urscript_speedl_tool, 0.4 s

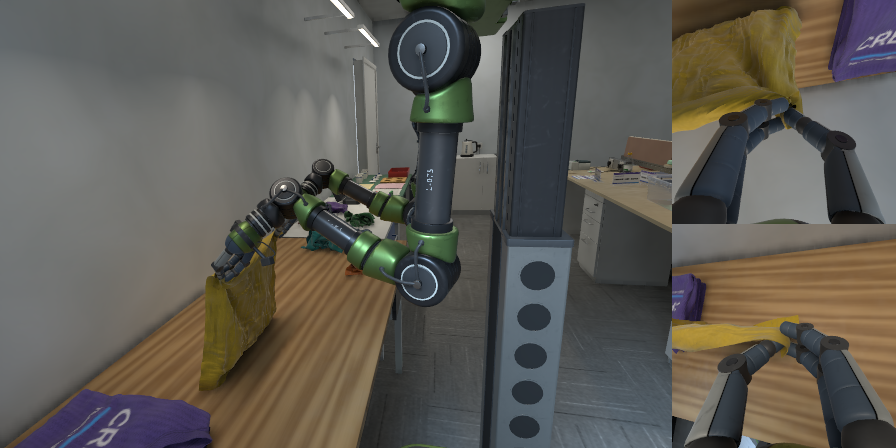R -202 329 1131, -63 77 -7, 10 17 98, 0, tips 0 -4 145, 12 4 147, -12 2 146. L -283 329 811, -59 78 22, -49 -13 -86, 0, tips 0 7 144, 12 -4 147, -12 -5 144. Base. Camera 1411, -2 27 96, 100 6 0

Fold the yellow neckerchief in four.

speedl(in_tool([-0.131, -0.001, 0.012, -0.02, -0.11, 0.00]), a=5) # right
rq_move(255) # right
set_thumb([0.000, 0.000, 0.000]) # right
set_index([0.000, 0.000, 0.000]) # right
set_middle([0.000, 0.000, 0.000]) # right
speedl(in_tool([0.124, -0.037, 0.010, 0.04, 0.11, 0.00]), a=5) # left
rq_move(255) # left
set_thumb([0.000, 0.000, 0.000]) # left
set_index([0.000, 0.000, 0.000]) # left
set_middle([0.000, 0.000, 0.000]) # left
set_base([0.000, 0.000, 0.000])
